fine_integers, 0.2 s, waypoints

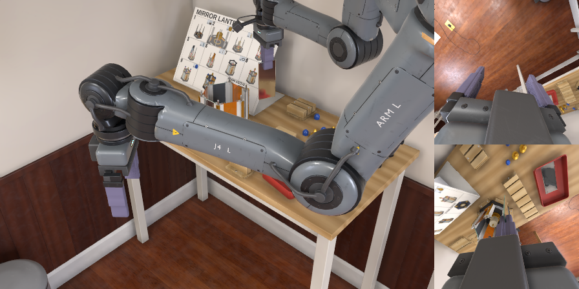R 213 -598 272, -3 -1 -100, -39 92 0, 2. L 496 63 344, 0 0 -100, 0 -100 0, 94. Base. Camera 282 712 917, 6 -81 -58, -100 -5 -3
21328,-59813,27210,6178,-30482,114,195,49560,6313,34439,-31415,0,4,9400,0,0,0

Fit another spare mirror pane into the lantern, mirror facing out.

24436,-60693,29076,11184,-28853,327,0,49576,6296,34446,-31416,0,1,9400,-13,-3,1
